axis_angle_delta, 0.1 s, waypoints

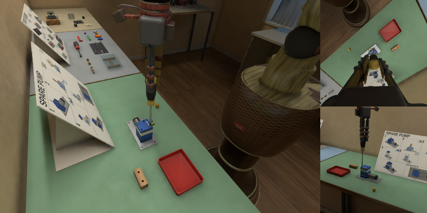R 621 -115 264, 0 -1 -100, 63 78 -1, 31. Camera 835 240 533, -44 -62 -66, -85 53 6

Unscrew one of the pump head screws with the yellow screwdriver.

position: 0.0 -0.1 0.5; rotation: -0.03 -0.07 -1.00 7.1; gripper: 0.0
